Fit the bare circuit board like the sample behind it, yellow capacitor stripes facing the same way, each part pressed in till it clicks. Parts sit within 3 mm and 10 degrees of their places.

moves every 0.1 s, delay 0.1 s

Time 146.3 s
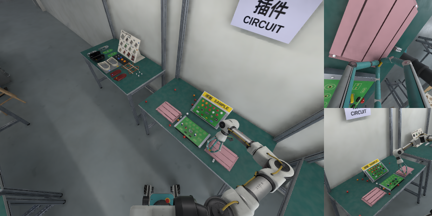C554 R598772342467589468439454436008t500498698i514508699m488506698e633670281

Rt500504498i482494493m517497494
Rt500505498i480493493m519496494
Rm519496493
Ri481494493
hold
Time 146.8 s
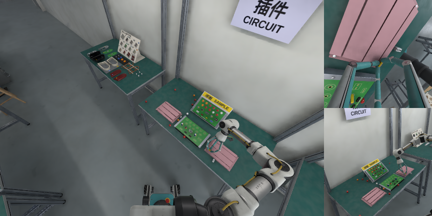C554 R598772342467589468439454436007t500499697i514508698m488506698e633670281

Rm518496494
hold
R499499498
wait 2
Ri480494493
R499499499
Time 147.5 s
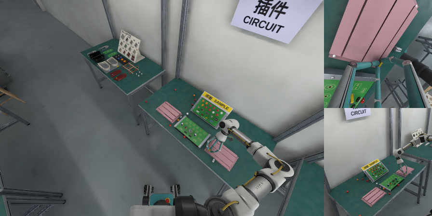C554 R598772342467589468439454436007t500499697i514508698m488506698e633670281

Rt500503499
Ri481494493
hold
hold
R499497499t500501500i483496494m516498495
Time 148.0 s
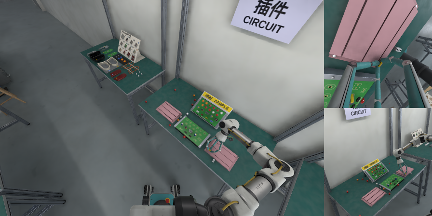C554 R598772342467589468439454436007t500499697i514508698m488506698e633670281

R499496499t500499500i486497495m513499496
R499496499500501500500i485497495m514498496
R498498499500501499500i484496495
R498500499
R498502499
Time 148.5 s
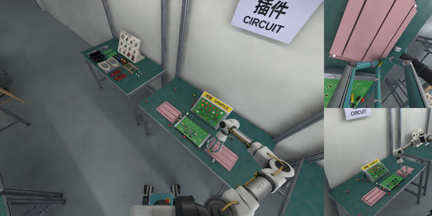C554 R598771342467589468438454436009t500497698i514508698m488506698e633670280

R499503499
R499503499
Rt500502500i482495494m515497495
R499502499t500508497i486492495m514493495
Rt500509496i484491494m515492494
